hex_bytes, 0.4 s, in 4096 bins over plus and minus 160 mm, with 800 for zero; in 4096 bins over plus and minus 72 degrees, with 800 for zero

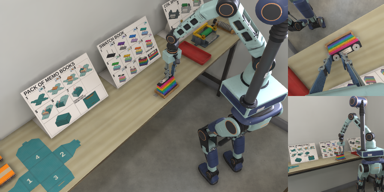R 152 1195 1211, -1 100 0, -83 -1 -56, 34. Base. Camera 1292, -1 76 65, 100 1 0

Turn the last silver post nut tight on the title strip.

7FE7FE7F48027F8253C29800800800
